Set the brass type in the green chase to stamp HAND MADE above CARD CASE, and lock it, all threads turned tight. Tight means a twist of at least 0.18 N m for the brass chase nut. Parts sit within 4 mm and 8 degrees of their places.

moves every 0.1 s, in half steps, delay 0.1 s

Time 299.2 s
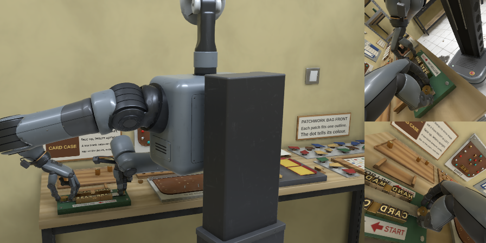C512 R444636584500600505490495599027t517525624i525568625m506568624r487540567e532601587 L397637567505600501403505478028t517475623i525431625m506431625r487460566e396560486

Lr500500501
R500500500500496500500 L500500500500496500500
R498500499500480500500 L500500500500476500500e499486480
R496500499502462501500t500503500i500498500m500498500 L500500500501456498500t500497500i500505499m500503500
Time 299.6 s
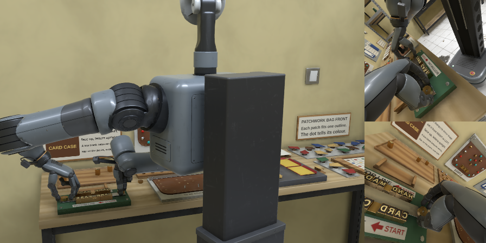C512 R444636584500600505487495599027t517525624i525568625m506568624r487540567e533601589 L398636567505600501403505475028t517475623i525431625m506431625r487460567e396559485

R497498498502454501500t500505500i500495500m500496500 L501498498501450498500t499500500i499507499m500505500
R498498499500458500500t500502500 L503498499500454500500t500501500m500505500
R500500500500472500500t500499500i500495500m500496500 L502500501500468500500i500504500m500505500
R501500503499486502500i500495500m500501500 L499500502502482501500i500504500m500505500
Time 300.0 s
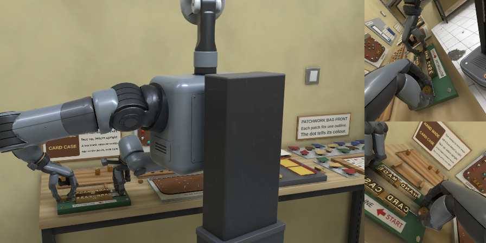C512 R444636584498600505458494591021t517526624i525564625m506565624r487540567e539599595 L398636567504600503417505444022t516476624i525438624m506436625r487460567e396556477

Rt500501500i500499500m500501500 Li500499500m500505500
Rt501515496i500495498m500495498r500500499 Lt501492499i500502500m500503499
Rt502526492i499491496m500489496r500500497 Lt502479495i499509497m500508496r500500498
R500500500t501517495i499493498m500493498 Lt502474492i499513495m500511494r500500497
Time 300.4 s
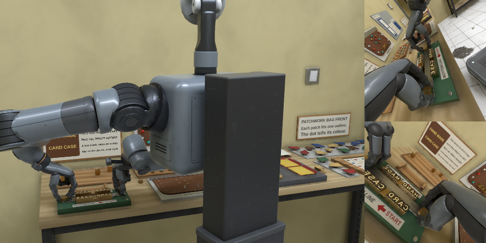C512 R444636584497600505455495589018t517528623i525562624m506563624r487540566e540599596 L398636567504600503420505440020t517475623i525438625m506439625r487460567e396555476

Rt502519494i499492497m500493497r500500497 Lt502477492r500500497
Rt502522493i499490497m500491497r500500497 Lt502476492i499514495m500513494r500500497
Rt503525492i499488496m500490496r500500497 Lr500500497
R499500502500502500500t503528489i499487495m500488495r500500497 L499500502500502500500m500514494r500500497
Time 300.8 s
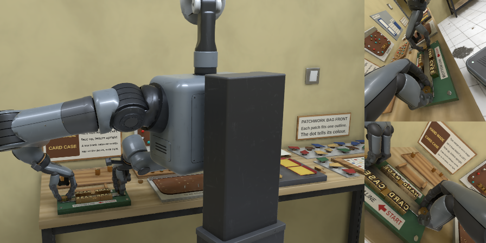C512 R444636584497600505455495589017t517529623i525562624m506563624r487540562e540599595 L398636567504600503420505440017t517473623i525439624m506439625r487460563e396555476

R502500501500516500500t504531487i499485494m500487494r500500497 L499500502500516500500t502475491r500500497
R505500503500530500500t504533486i499484494m500486493e479508481 L499500502500532500500t502473490i499515495m500515493r500500497
R504500505500538500500t503529488i499485494m500487494r500501498 L499500502500540500500t502470489i499516494m500516492
R504500505500538500500t503523492i499488496m500490496r500501498 L500500500500538500500t502467487i499518493m500518491r500499498
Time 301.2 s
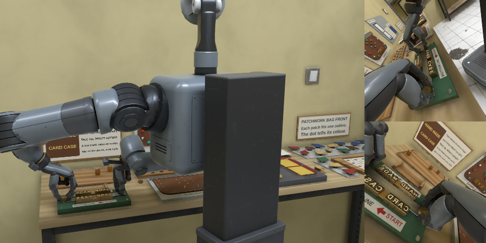C512 R444636584498600505468495595016t516530623i525562624m506563624r487540559e536600592 L397636567504600503412505453017t518472623i525439625m506439625r487460559e396558480

R507500504501526498500t506527490i499487496m500488495 L502500501498524499500i498519492m500517491
Rt507531488i499486495m500486494r500501499 Lt501471489i499518493m500515492r500499499
Rt508532487i499484494m500486493 Lt501468487i498519492m500516492r500499499
Rr500501499
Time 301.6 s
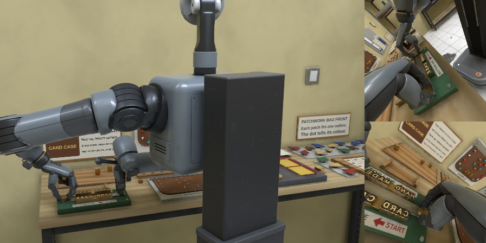C512 R444636584499600506482494598016t514529623i525562624m506563624r487542557e533601589 L397636567505600502406506466016t519472623i525439625m506440624r487459557e396559483

R505500503500504500500 L503500499500502500500
R505500503500514500500 L501500498500514500500
R505500503500524500500 L501500498499524502500e498502525
R505498503500530500500 L501500498499530502500
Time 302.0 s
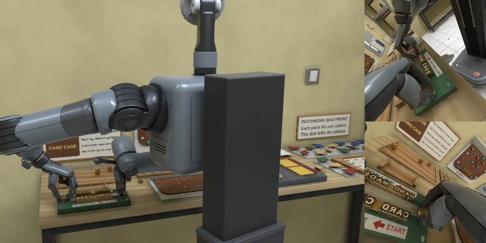C512 R444636584499600505490495599016t513529623i525561624m506563624r486543556e532602587 L397636567505600501404505474016t519472623i525439625m506441624r487458557e396560486

R505498503500530500500t510533487e483520449 L501500498500530500500t499468487r500499500
R506500502501522498500 L501498498500520500500
R506500502501510498500
R504500501
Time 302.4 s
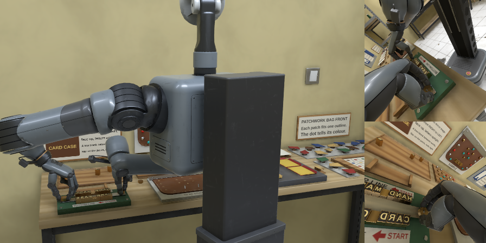C512 R444636584500600506505494600016t514529623i525562624m506560622r486543556e529604580 L397636567505600501401505488015t520472623i525438625m506441624r486457556e396560489

Rt511533486i499483493m500490496
Rt508526491i499487495m500493497 Lt498476492i499515495m500511495
Rt502509498i500495499m500498499 Lt499491498i500505499m500504499
Rt499500500i500501500m500501500 Lt500501500i500499500m500499500
Rt500499500m500501500 L501500498t500501500i500499500
Rt500499500i500502500m500502500 Lt500501499i500499499m500498499
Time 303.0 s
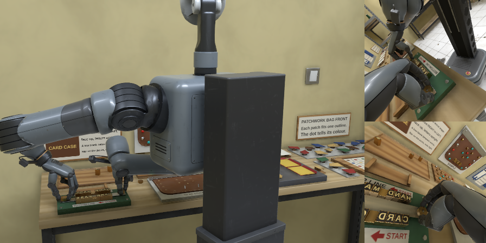C512 R445636584500600506505494600019t513527624i525564625m506560623r486543556e529604580 L397636567505600501401505488019t520474624i525437625m506439625r486457557e396560489

Rt501499500i500502500m500503500 Lt500502500i500498500m500498500
Rt501496500i500504500m500505501r500499502 Lt499504500i501494500m500494500r500501502
Rt502497500m500505501r500499505 Lt498503500i500495500m500492500r500501505
Rt502499500m500504501r500498507 Lt497500500r500502506
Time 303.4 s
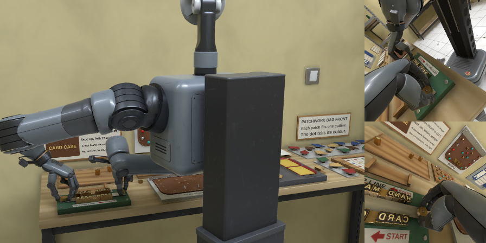C512 R444636584500600506505494600026t514524624i525567625m506565623r487542557e529604580 L397636567505600501401505488027t520477623i525433625m506435625r487458558e396560489

Rt502501500r500498506 Lt498498500m500498500r500502506
Rm500502501r500499505 Lr500501505
Rt501501500 Lt499499500m500501500
R502500501r500500502 Lr500500502
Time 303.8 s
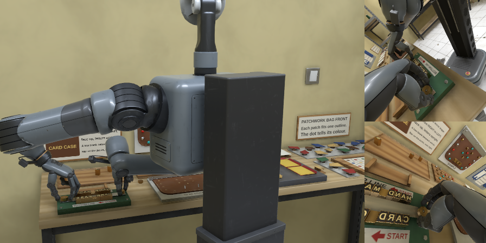C512 R444636584500600506505494600028t516524624i525568625m506568624r487540565e529604580 L397636567505600501401505488028t518475623i526431625m506431625r487460565e396560489

hold
hold
R500488500500498500500t500498500i500503500m500503500e501508479 L502490501t500502500i500498500m500498500
R500476500500496500500e504514469 L502478501500498500500t500503500i500497500m500497500
R503458502500488500500t500493500i501508500m500508500e506508487 L498460499500492500500t500508500i501492500m500492500
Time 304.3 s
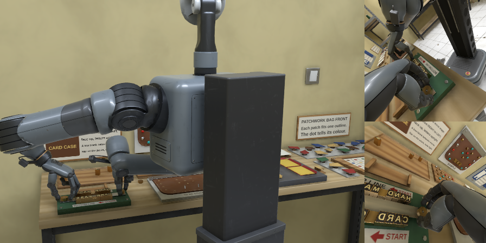C512 R444634584500600505504495600030t517523624i526570625m506570624r487540566e530606576 L398635567505600501401505488030t517476623i526430625m506430625r487460566e395559489

R506444509500476500500t500488500i501512500m500512500e512500515 L495446497500484500500t500513500i501488500m500487500
R510432521500464500500t500487500i501513500m500512500 L487434494500478500500t500513500i501488500m500488500
R515430531500456500500i501508500m500508500 L478428490500474500500
R519436534500460500500 L475434491500476500500m500497500
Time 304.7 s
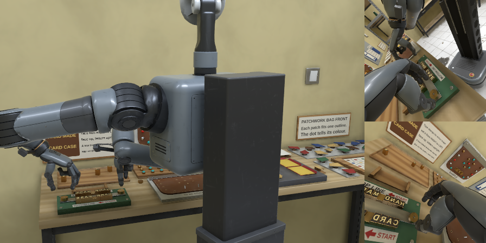C512 R446622587499600505483495598055t517511624i527583625m506583624r487540566e534605583 L395623566505600501403505476056t517489623i527417625m506417625r487460566e395552482

R516446530502468501500 L477444492500480500500t500501500
R510462521502480501500 L483460494501488498500
R506474513501490498500 L489476495501494498500
R503488507501496498500 L494490498
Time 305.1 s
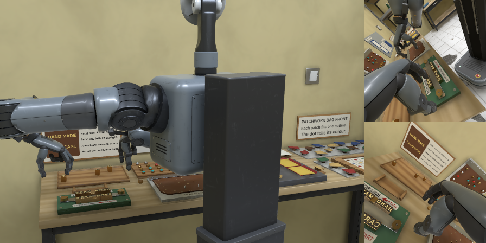C512 R449612593497600505463494593060t517509624i527585625m506585624r487540566e538603589 L391612565505600502407505464060t517492623i527415625m506415625r487460566e395547478

R501498503500498500500
hold
R502500501
hold
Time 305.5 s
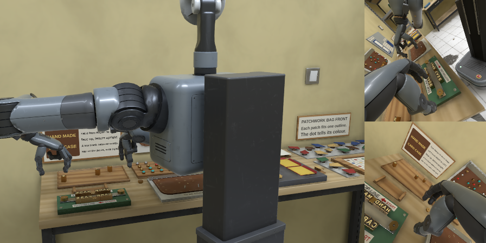C512 R449611593498600505462494592060t517509624i527585625m506585624r487540566e539603589 L390611565505600502407505463060t517492623i527415625m506415625r487460566e395547478

hold
hold
hold
hold
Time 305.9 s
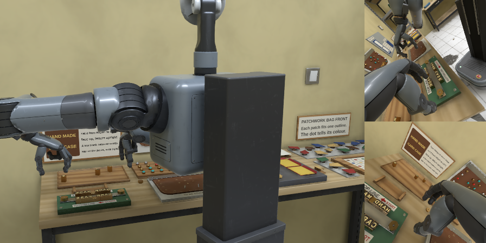C512 R449611594498600505462494592060t517509624i527585625m506585624r487540566e539603589 L390612565505600502407505463060t517492623i527415625m506415625r487460566e395547478

hold
hold
hold
hold
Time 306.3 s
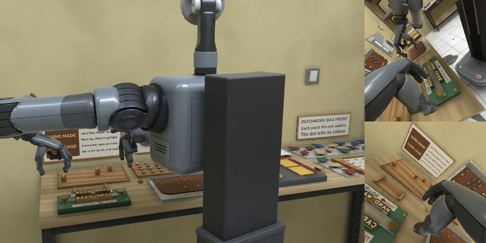C512 R449611594498600505462494592060t517509624i527585625m506585624r487540566e539603589 L390612565505600502407505463060t517492623i527415625m506415625r487460566e395547478

done
